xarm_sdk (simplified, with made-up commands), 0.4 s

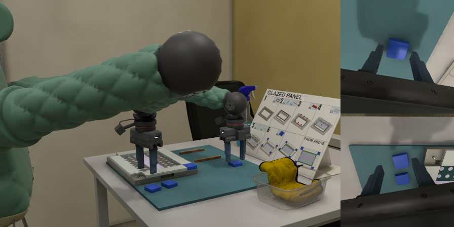R 523 -88 94, 0 0 -100, -36 93 0, 56. L 905 49 40, 0 0 -100, 99 13 0, 53. Camera 234 -1225 476, 31 94 -18, 95 -32 -3
right.set_servo_cartesian([523.4, -88.1, 94.2, 179.8, -0.1, -159.0])
right.set_gripper_position(429)
left.set_servo_cartesian([905.5, 48.6, 40.0, -180.0, 0.0, 97.3])
left.set_gripper_position(412)

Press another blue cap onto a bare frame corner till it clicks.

right.set_servo_cartesian([523.5, -87.8, 94.1, 179.9, -0.1, -159.0])
left.set_servo_cartesian([906.3, 48.8, 29.1, -180.0, 0.0, 97.3])
left.set_gripper_position(406)
